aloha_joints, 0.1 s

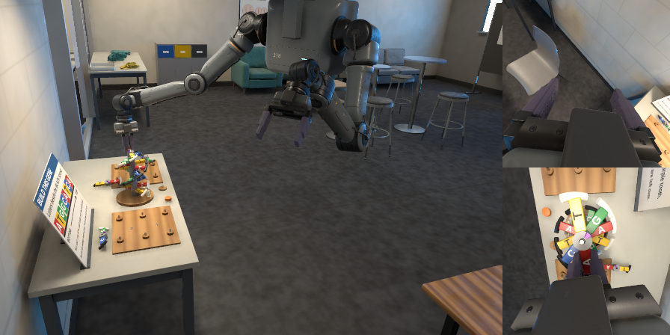R joints 29 29 47 39 -53 -82 -69, 458 -603 229, 7 19 -98, 93 -36 0, 17. L joints 14 12 2 123 -12 -89 26, 572 313 548, 73 18 -65, 24 -97 0, 94. Torso joints 707. Base. Camera 1301 845 854, -70 -59 -40, -66 75 4
[0.244, 0.204, 0.031, 2.148, -0.205, -1.560, 0.455, 1.00, 0.506, 0.502, 0.824, 0.686, -0.928, -1.438, -1.209, 0.18, 0.707, 0.000, 0.000, 0.000]

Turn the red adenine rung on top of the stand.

[0.245, 0.204, 0.031, 2.147, -0.205, -1.560, 0.455, 1.00, 0.527, 0.527, 0.793, 0.635, -0.924, -1.419, -1.268, 0.00, 0.707, 0.000, 0.000, 0.001]
